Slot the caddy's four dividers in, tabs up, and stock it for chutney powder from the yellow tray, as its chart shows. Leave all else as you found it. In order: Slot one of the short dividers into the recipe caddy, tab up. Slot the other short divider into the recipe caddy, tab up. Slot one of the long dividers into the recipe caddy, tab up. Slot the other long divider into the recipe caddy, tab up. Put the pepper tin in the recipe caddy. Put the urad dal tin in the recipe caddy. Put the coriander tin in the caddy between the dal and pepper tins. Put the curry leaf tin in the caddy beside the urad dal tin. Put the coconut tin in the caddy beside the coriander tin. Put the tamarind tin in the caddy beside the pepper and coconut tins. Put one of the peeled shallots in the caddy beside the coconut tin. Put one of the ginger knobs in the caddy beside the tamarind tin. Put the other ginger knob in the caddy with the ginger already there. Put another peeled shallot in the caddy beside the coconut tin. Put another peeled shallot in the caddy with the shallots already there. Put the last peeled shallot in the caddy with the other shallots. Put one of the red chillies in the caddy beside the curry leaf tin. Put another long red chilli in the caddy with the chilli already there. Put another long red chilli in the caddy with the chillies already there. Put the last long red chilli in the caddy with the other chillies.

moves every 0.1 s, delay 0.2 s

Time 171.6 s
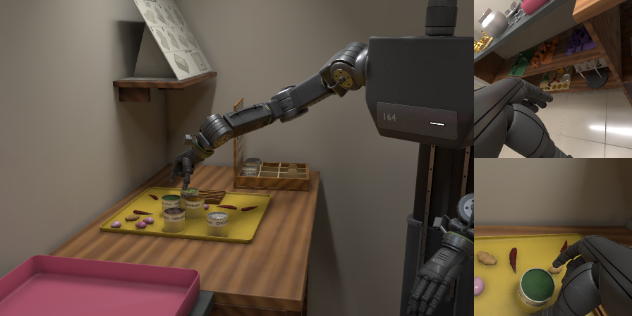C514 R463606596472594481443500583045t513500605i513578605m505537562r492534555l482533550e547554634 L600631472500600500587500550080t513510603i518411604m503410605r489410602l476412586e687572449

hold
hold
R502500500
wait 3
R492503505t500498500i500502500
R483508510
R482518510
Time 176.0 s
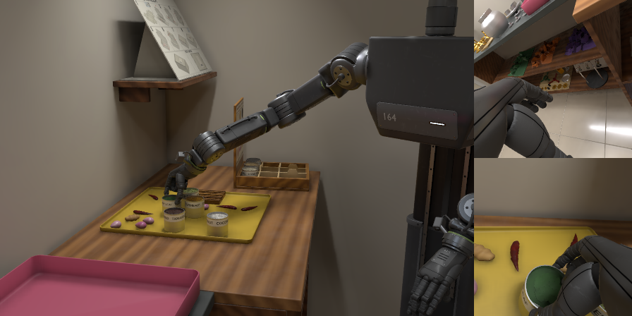C514 R458618599472594480443500582035t512506605i512570606m505537561r492534554l482533549e544558630 L600631472500600500587500550080t513510603i518411604m503410605r489410602l476412586e687572449

R501487500i502484498m500500497r500500498
R502474500r500500498l500500498
R504458503
R510447507i501485498m500500498r499500498l500500498
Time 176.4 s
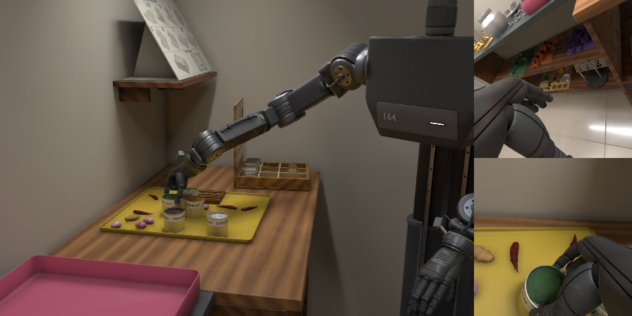C514 R458617599472594480443500582034t512507605i513569605m505537557r492534551l483533547e544557630 L600631472500600500587500550080t513510603i518411604m503410605r489410602l476412586e687572449

R522450519
R536460532e545496523
R547474544500501500500m500500498r500501498l500501499e562503523
R554484552e571503521
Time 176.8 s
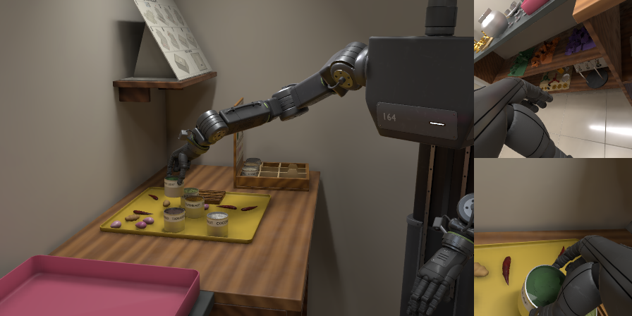C514 R461602602472594480443501582034t512507605i513569605m505537555r492534549l482533545e547553634 L600631472500600500587500550080t513510603i518411604m503410605r489410602l476412586e687572449

R557490555501502501500
R558494556e581511505
R558496556501502500500m500501499r500501499l500501499e583522492
R558498556e581529479
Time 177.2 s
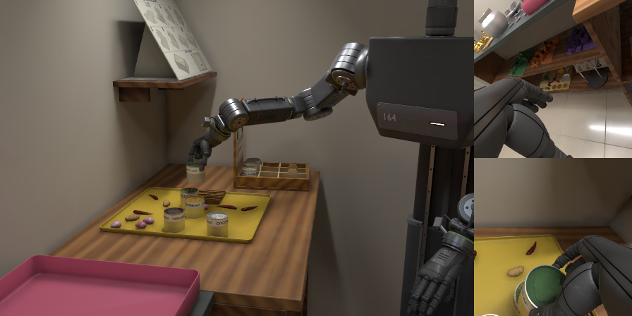C514 R477597617472594480444501583034t512507605i513569605m505537553r492534548l482534544e567554641 L600631472500600500587500550080t513510603i518411604m503410605r489410602l476412586e687572449

R558501555e576529472
R558503555e569523469
R558504554501501500500e561521465
R558505554e554514467
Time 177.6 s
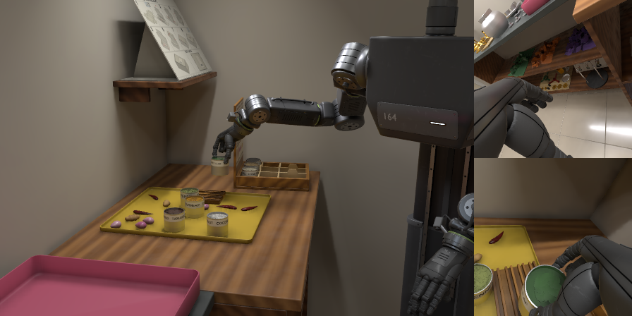C514 R495597634472594480445501583034t512507605i513569605m505538552r492535547l482535543e592561637 L600631472500600499587500550080t513510603i518411604m503410605r489410602l476412586e687572449

R558506553e547509469
R558507553e539509470
R557508553500501500500e531509472
R555508552e523510474
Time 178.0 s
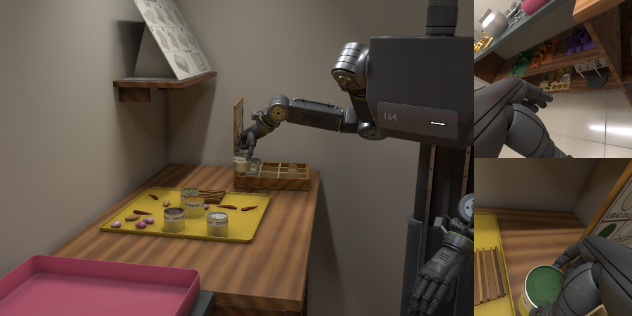C514 R513598651472594481445501584034t512507605i513569605m505538552r492535547l482535543e610567627 L600631472500600499587500550080t513510603i518411604m503410605r489410602l476412586e687572449

R549507546e517505482
R541506538e511504487
R527504525e506502492
hold
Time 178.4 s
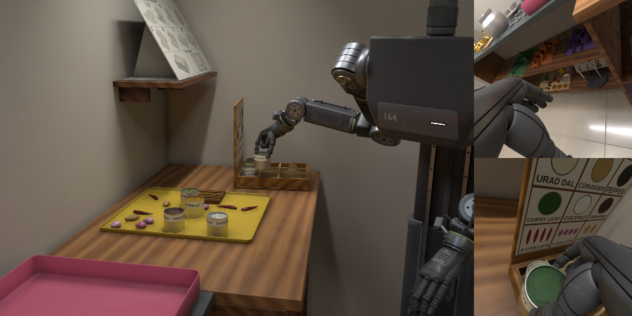C514 R529601667471594480446501584034t512507605i513569605m505538552r492535547l482535543e619569619 L600631472500600499587501550080t513510603i518411604m503410605r489410602l476412586e687572449

hold
hold
hold
hold
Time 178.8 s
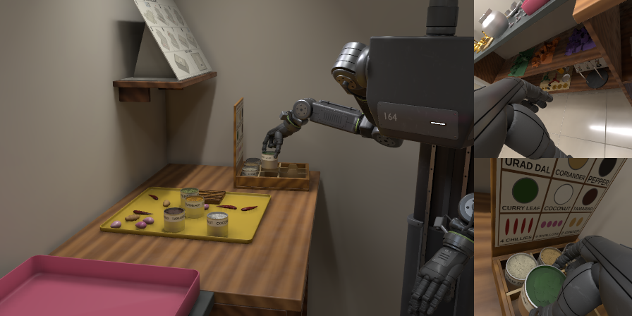C514 R535602672471594481446501584034t512507605i513569605m505538552r492535547l482535543e621569617 L600631472500600499587501550080t513510603i518411604m503410605r489410602l476412586e687572449

hold
hold
R499500499
R498500498
hold
R499499499
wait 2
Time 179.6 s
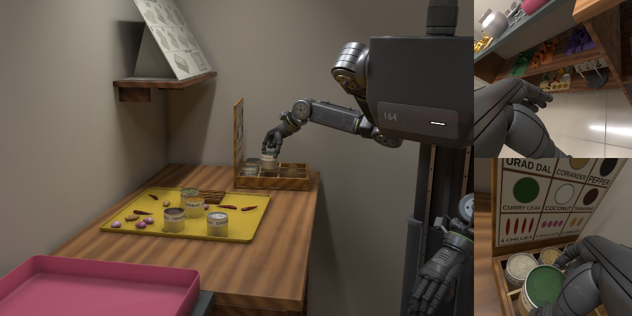C514 R534602671471594481446501584034t512507605i513569605m505538552r492535547l482535543e620570617 L600631472500600499587501550080t513510603i518411604m503410605r489410602l476412586e687572449

R500507500500500499500
R500514501t502516498r500501500
R499518501
R499517500500501499500
R499515500
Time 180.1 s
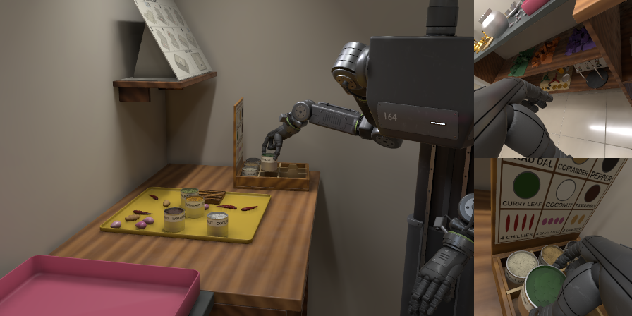C514 R534604672472594481446501584034t513507605i513569605m505538552r492536547l482535543e620570617 L600631472500600499587501550080t513510603i518411604m503410605r489410602l476412586e687572449

R500514500
R500513500
R500513500
R500514499
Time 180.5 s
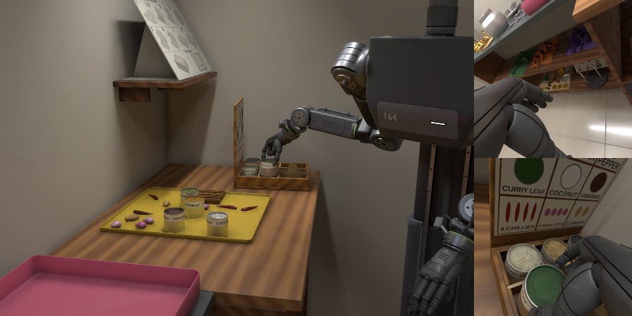C514 R534609672472594481447501585034t513507604i513569605m505538552r492536547l482535543e619572616 L600631472500600499587501550080t513510603i518411604m503410605r489410602l476412586e687572449

R500514499
R500514499
R500512500
R500509499
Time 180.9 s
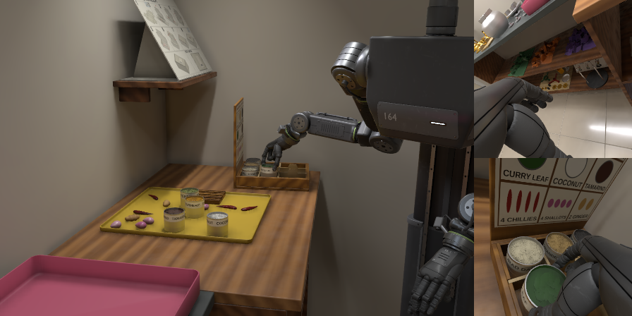C514 R534614672472594481447502585034t513507604i513569605m505538552r492536547l482535543e618573615 L600631472500600499587501550080t513510603i518411604m503410605r489410602l476412586e687572449

hold
hold
hold
hold
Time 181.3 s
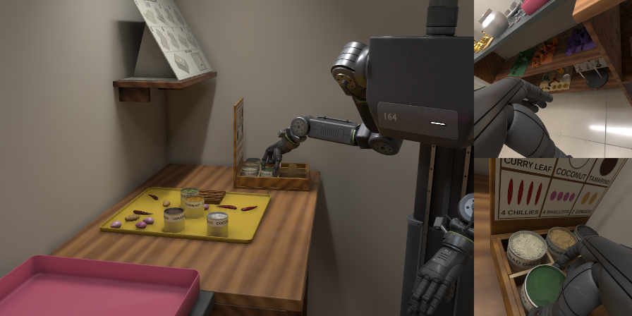C514 R534617672472594481447501585034t513507604i513569605m505538552r492536547l482535543e617574614 L600631472500600499587501550080t513510603i518411604m503410605r489410602l476412586e687572449

R500500500t500512499i500488499
Rt500504500i500496500
Rt500499500i500501500
R500498500t500499500
R499491498500499500500t500499500i500502500
